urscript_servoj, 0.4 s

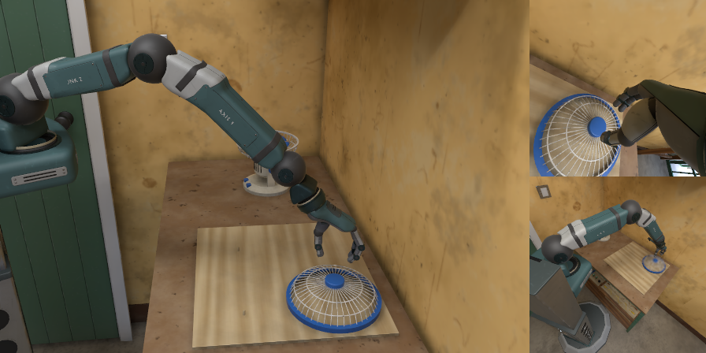R joints 43 66 68 10 0, 597 -481 141, 0 1 -100, 73 -69 0, 53, tips 15 13 124, 24 81 125, 7 81 125. Torso joints 778. Base. Camera -33 -1189 777, 47 77 -43, 85 -52 1
servoj([0.7506, 1.1475, 1.1821, 0.1705, 0.0076])
rq_move(113)
set_thumb([0.015, 0.013, 0.124])
set_index([0.024, 0.081, 0.125])
set_middle([0.007, 0.081, 0.125])
set_torso([0.778])
set_base([0.000, 0.000, 0.0000])

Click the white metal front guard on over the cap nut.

servoj([0.7557, 1.1791, 1.1625, 0.1519, 0.0018])
rq_move(112)
set_thumb([0.015, 0.012, 0.124])
set_index([0.024, 0.081, 0.126])
set_base([0.000, 0.000, 0.0001])
